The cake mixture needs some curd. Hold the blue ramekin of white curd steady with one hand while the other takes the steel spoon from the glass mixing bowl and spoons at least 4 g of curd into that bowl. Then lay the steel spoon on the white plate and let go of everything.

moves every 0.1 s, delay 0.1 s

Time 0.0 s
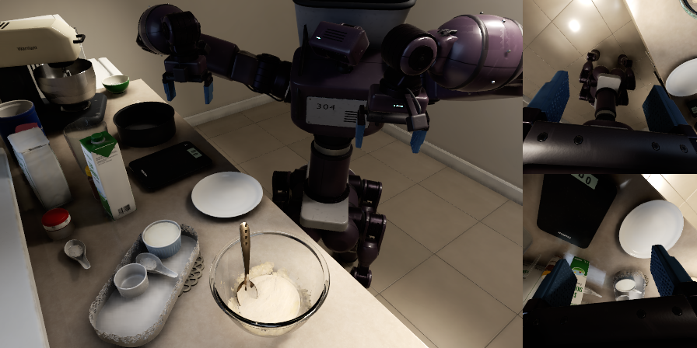C538 R455608473501600500598499482094e417588547 L563597397499600499402499518094e645565423

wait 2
R501501499500500499500
R504502498499500498500
R506502496499501496500
R508503495499501494500
R510504494499501493500e498504496
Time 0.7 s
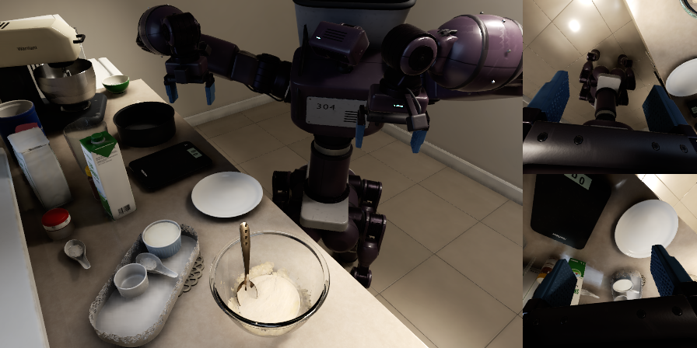C538 R458609471508600499598492481094e417588546 L563597397499600499402499518094e645565423

R513504493498501492500e498505495
R516504491498502490500e498504495
R518504490498503488500e498505494
R520503488498503487500e498504493
R521502488498504485500e499503493
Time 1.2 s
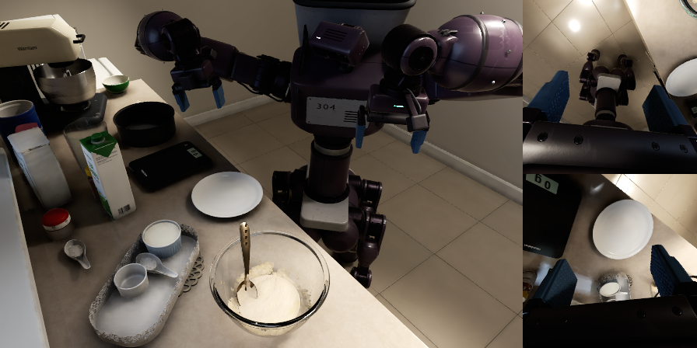C538 R467611466528596495593472477094e416590543 L563597397499600499402499518094e645565423

R523501487499505484500e498503494
R525500486499505483500e498504491
R526498486500506482500e498503492
R526496485501508481500e498503492
R526494483501509481500e498503491
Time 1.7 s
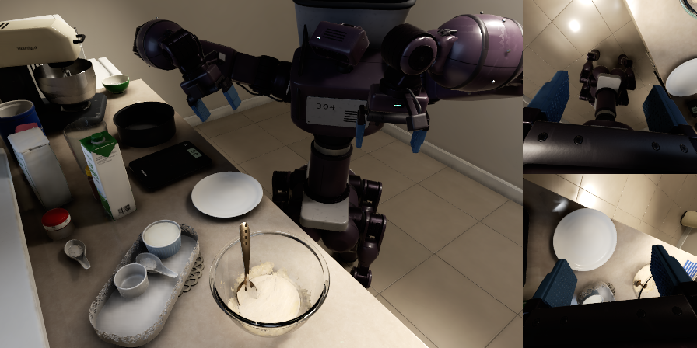C538 R480611458554584490577446467094e415592538 L563597397499600499402499518094e645565423

R526492482502509480500e499501489
R525490482503511479500e499501490
R523489480504512479500e499501490
R520488478505513479500e500499490
R517487476506514479500e500498490
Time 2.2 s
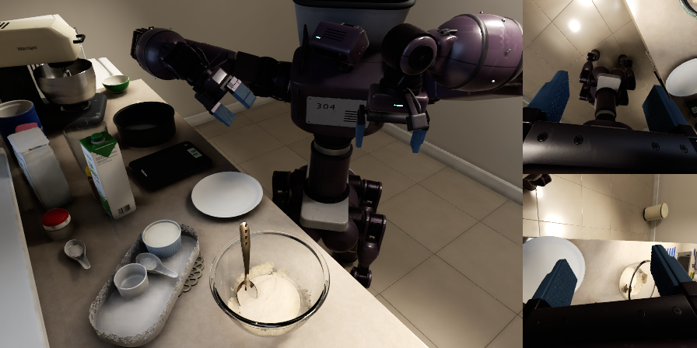C538 R492605448578559480544425450094e415592532 L563597397499600499402499518094e645565423

R514485475507516479500e500498491
R511484474507517479500e501497491
R507486472508518480500e500496491
R502488470509518480500e501496492
R497488469509519480500e502495493
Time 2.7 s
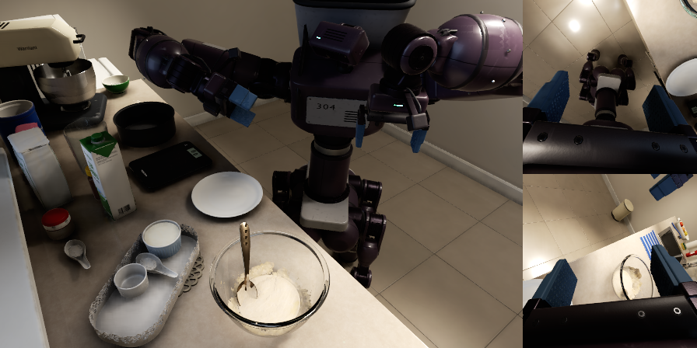C538 R497598433586532460495427432094e416589527 L563597397499600499402499518094e645565423

R493490470510520481500
R489491470510521482500
R484494470510521483500
R480496471510521483500
R476497472510522483500e502493498
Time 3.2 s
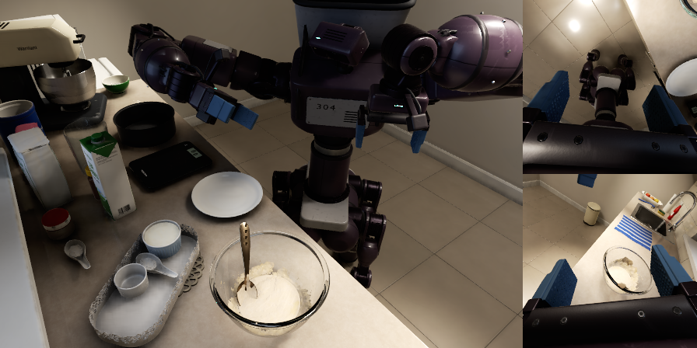C538 R489594415570513430442453433094e417587525 L563597397499600499402499518094e645565423

R473499474510522484500e503491499
R471501478509522486500e501494499
R468504480508522487500
R464504480508523486500e503492502 Le500502497
R464504486508522487500
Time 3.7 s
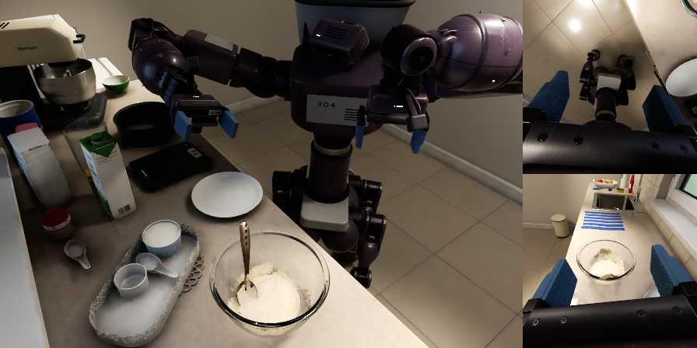C538 R475594405545510412415477453094e418582525 L563597397499600499402499518094e645564423

R460508487509524486500
R456509488510525486500
R463509495507521489500
R469506499505517491500
R471507500505516492500
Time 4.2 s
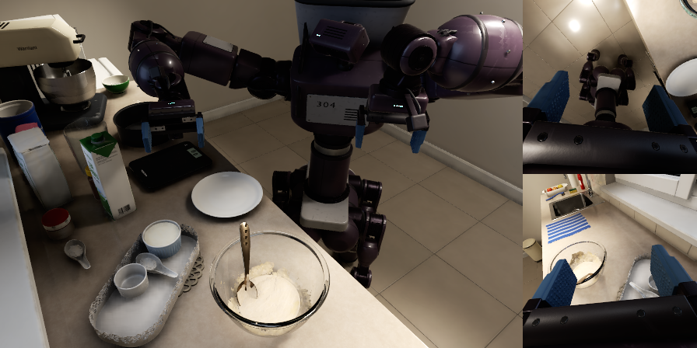C538 R455598401512517402401501488094e416586527 L563597397499600499402499518094e645565423

R473507500504515493500e517461506
R476506501503513493500e515464505
R472501505502514493500e513470510 Le500499500
R464498509502517492500e509478514
R464493513501516493500e507482516
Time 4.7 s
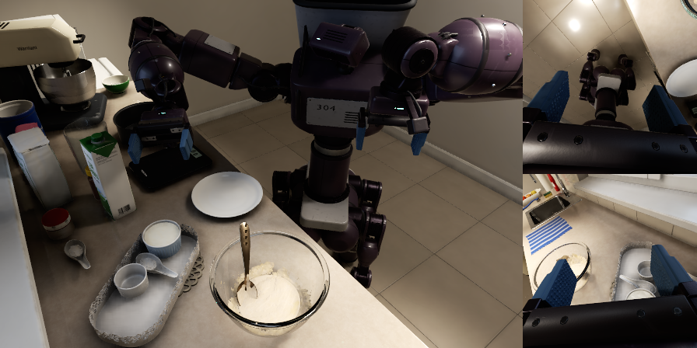C538 R446603400495522403401511507094e419580527 L563597396499600500402499518094e645565423

R476498511502511495500
R490505502502505497500
R496507497
R499501500500501500500
hold
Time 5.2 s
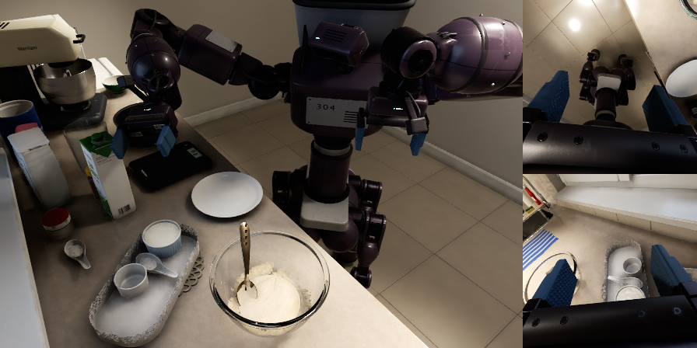C538 R439602403486524404403515518094e420577529 L563597397499600499402499518094e645565423

hold
hold
hold
hold
R501497501
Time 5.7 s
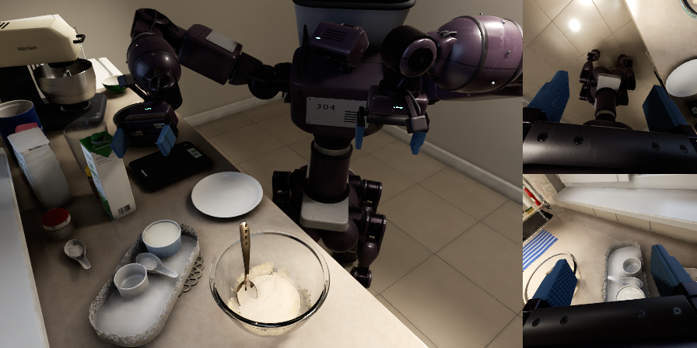C538 R439602403486524404403515518094e420577529 L563597397499600499402499518094e645565423

hold
hold
hold
hold
hold
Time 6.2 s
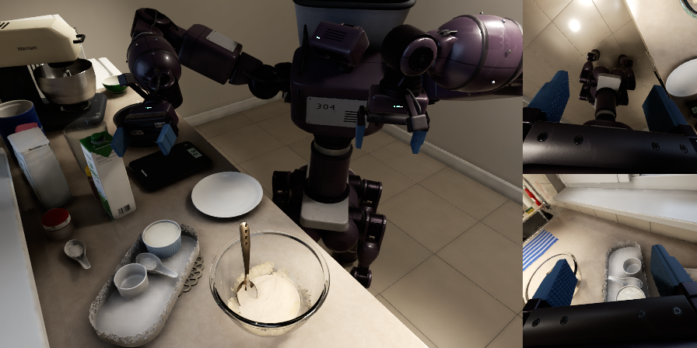C538 R439602403486524404403515518094e420577529 L563597397499600499402499518094e645565423

R500507498501500500500e502499498 L499506498e499515491
R499517496e507495494 L499516496501500500500e499536479
R499527494502500500500e513491492 L500526494502500499500e498551470
R500530495502500500500e516492492 L500529494502500499500e497556468
R500530498501500500500e514498492 L500529497e497557469
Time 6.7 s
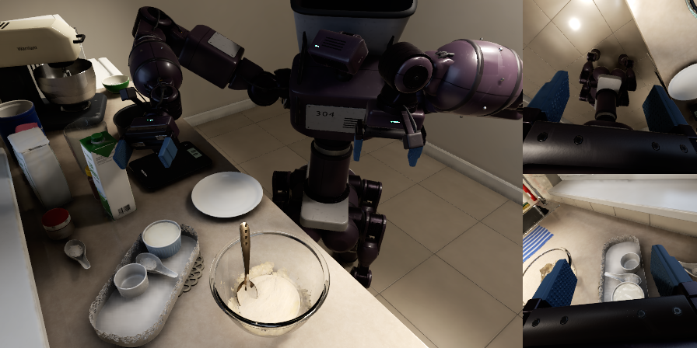C538 R439613401486527405403515519094e424575526 L563607395500600502402500518094e645584411

R500524500e512502495 L500523500e497549474
R500521501500500500500e511506497 L500521501e496543477
R500519501e511507499 L500519501e494540478
R500519501e511509499 L501519501e493540479
R499517501e511510500 L501517501e494535482
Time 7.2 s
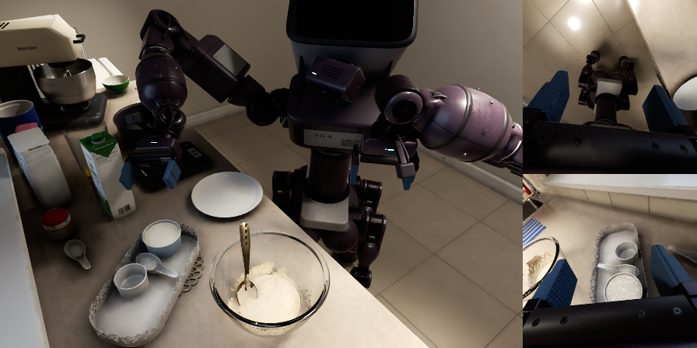C538 R439625401486527405403515519094e430579524 L563620395500600502402500518094e642609399

R500515502499500500500e511511501 L501515502499500500500e496527485
R500514503e511512503 L500514503e498520488
R500511503499500500500e511513505 L501512504499500500500e499516490
R501505503498500500500e510513507 L501506504498500500500e498511492
R501498503e505508507 L501499503e499503497
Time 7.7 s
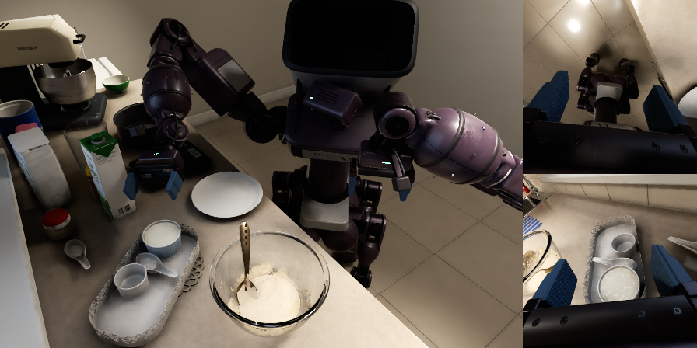C538 R439632403486525404403515518094e436585526 L563626396500600500402500518094e640620392

L500497502
hold
hold
hold
R500502500500500500460 L493501498499499501460e499495501
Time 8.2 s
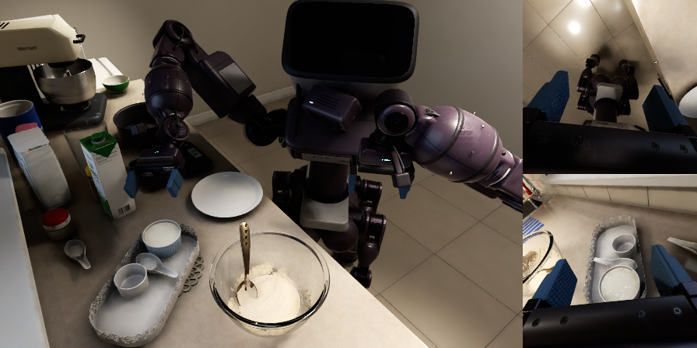C538 R439631403486525404403515518094e436586527 L563626397500600500402500518094e640619392

R499502502499500500460e495506501 L485500498498497502460e495485503
R498507501500500500460e491509501 L472501495496495502460e487477504
R498510500500500500460e491510500 L460502491495493503500e474481501
R497511502500500500460e492510501 L450501489493491504460e461488498
R497511503500500500461e493509501 L444501487492490504460e453492497
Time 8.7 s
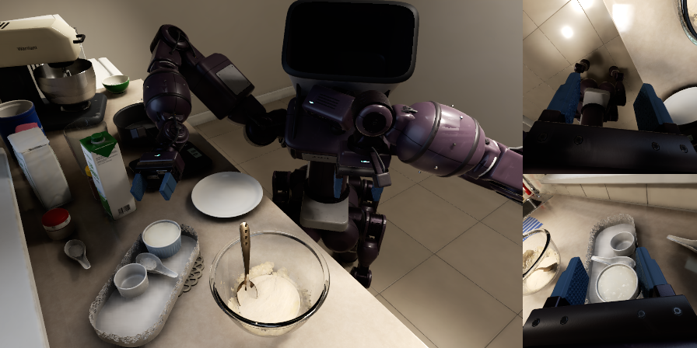C538 R438634404486524404403515518047e433590528 L547626393496600491400496507054e629611393

R497512502e493509500 L440501487492489504471e450493500
R497513502e493509500 L440502487492489505500e450494502
R497512503e493508500 L443504488492490505500e452496504
R497512503e494508500 L447506488493491505500e455498506
R497511503e495507500 L451509490493491504500e457502507
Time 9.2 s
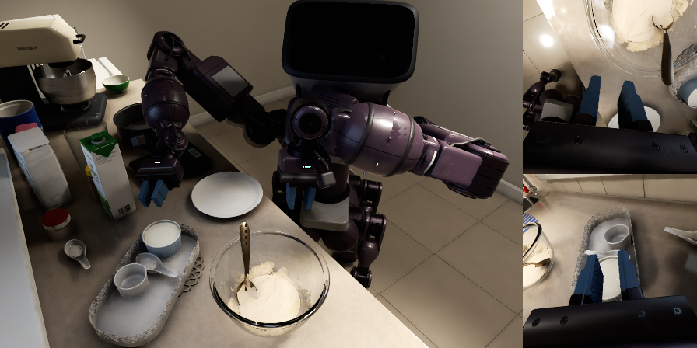C538 R437641405486524404403515518022e429595528 L516627386492597476401489489025e603608394

R498510501e496506499 L455512490493492504500e459508506
R499507501e497504499 L461513491494493504500
R499504501e498503500 L468511493496494503500
Re499501500 L477508496497496502500
L485506497498498501500
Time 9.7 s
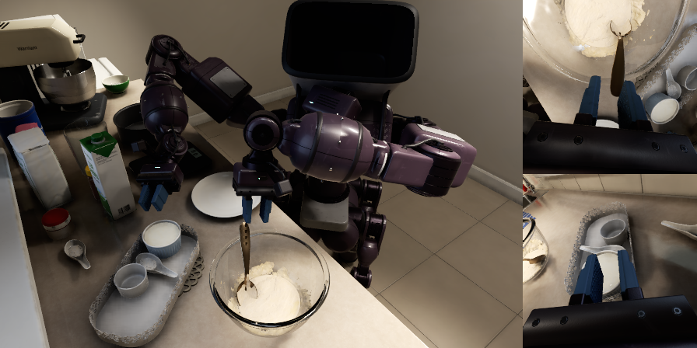C538 R436644406486524404403515518022e428597528 L497633382491594466404483479025e586610398

L494503498499499501500
hold
L500500500
hold
R500501500
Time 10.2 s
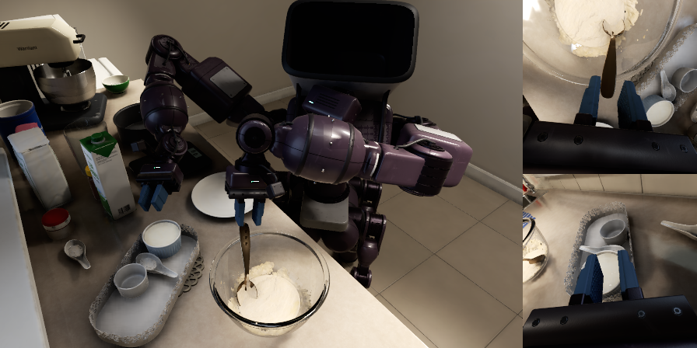C538 R436644406486524404403515518022e428597528 L495634381490593465404482478025e584611398

hold
R500501500 L500501499
R500502499 L500504497
R499504498 L500508492
R498506497 L500512487
R497508497500501500500 L501516484499499500500
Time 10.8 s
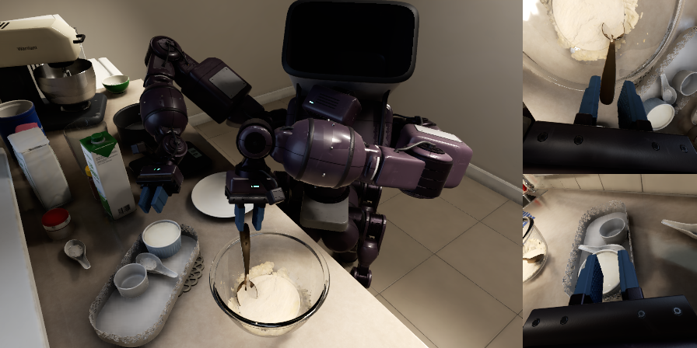C538 R435646405486524404403515518022e426598527 L496637377490593465404482478025e585613397

R497509496 L501519482
R498509495 L500519483
R498509496 L499519486
R498508497 L499518489
R499506497 L499516492
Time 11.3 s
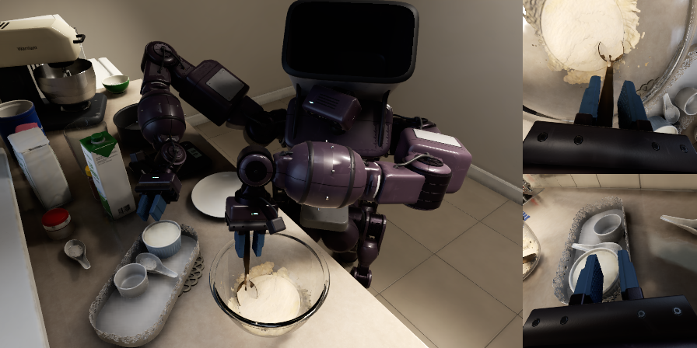C538 R434650403485524404403515519022e424601523 L496647370490593464404482477025e585618395

R500503498 L499514494
R500502499 L498511495
R500501499 L499508497
L500505498
L500503498
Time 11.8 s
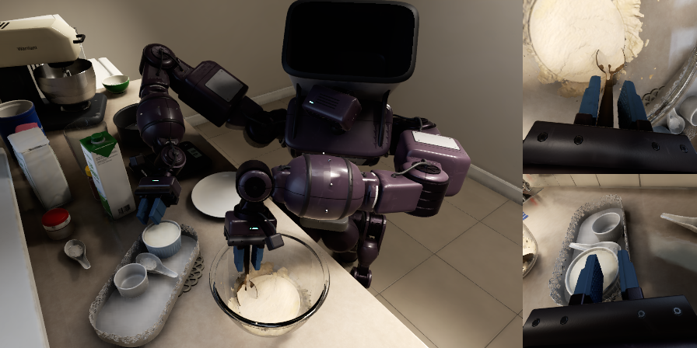C538 R434652403485524404403515519022e423601522 L495652368491593464404482478025e585621395

hold
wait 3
R500501500
hold
R500501500
hold
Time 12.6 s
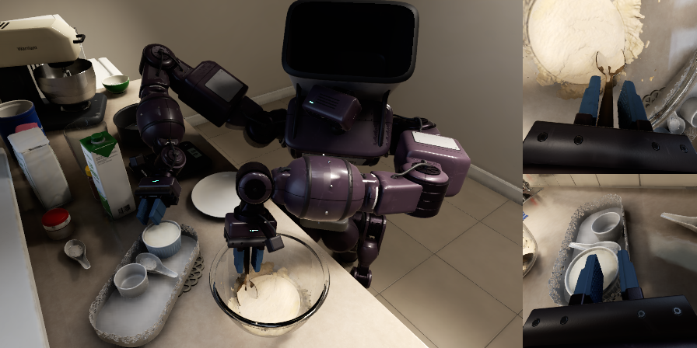C538 R434652403485524404403515519022e423602522 L495652367490593464404482478025e585622395

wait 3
R500501500
R500502500
hold
R500501500
R500501500
hold
